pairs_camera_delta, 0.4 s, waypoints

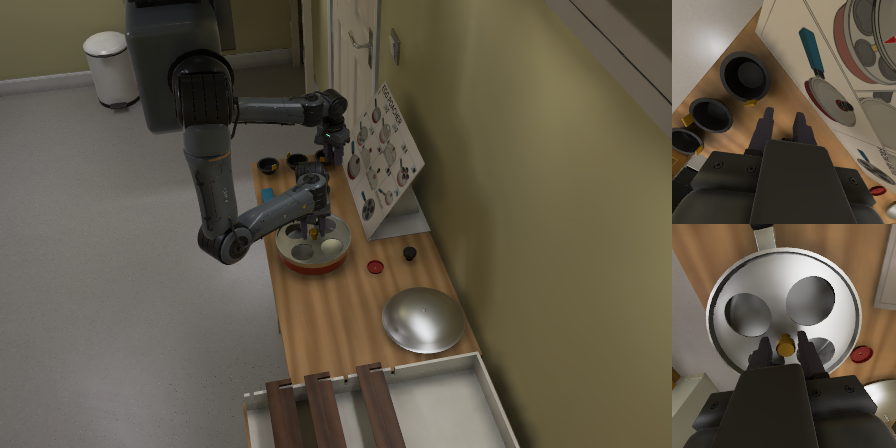R -64 22 1912, 1 72 70, 98 -16 14, 38. L -8 -207 2158, 1 71 70, 78 43 -45, 30. Base. Camera 1428, -1 -72 -70

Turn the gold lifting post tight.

R: position x=+0 y=+0 z=+0 rotation rx=-0.6 ry=-38.1 rz=-36.9 | L: position x=+0 y=+0 z=+0 | base forward=+0 left=+0 turn_left=+0.0
